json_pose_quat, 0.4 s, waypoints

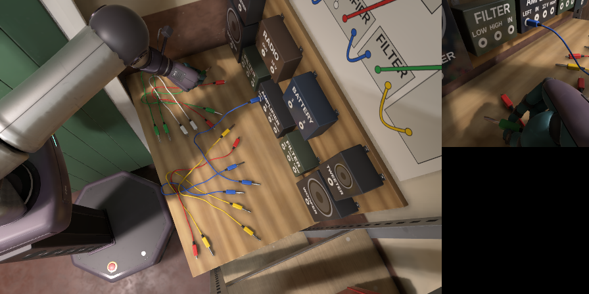R 578 279 40, 58 29 -76, 44 -90 0, 3, tips 15 33 124, 16 57 126, 7 45 63, -10 43 56, -22 42 51. Base. Camera 404 -233 892, 15 27 -95, 92 -38 4
{"arm": {"position": [0.578, 0.279, 0.040], "rotation": [0.079, -0.915, -0.209, -0.335], "gripper": 0.003, "thumb": [0.015, 0.033, 0.124], "index": [0.016, 0.057, 0.126], "middle": [0.007, 0.045, 0.063], "ring": [-0.010, 0.043, 0.056], "little": [-0.022, 0.042, 0.051]}, "base": [0.000, 0.000, 0.000]}

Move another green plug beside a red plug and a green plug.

{"arm": {"position": [0.568, 0.226, 0.028], "rotation": [0.021, -0.938, -0.053, -0.343], "gripper": 0.000, "thumb": [0.018, 0.042, 0.122], "index": [0.017, 0.047, 0.123], "ring": [-0.011, 0.043, 0.056], "little": [-0.021, 0.041, 0.051]}}
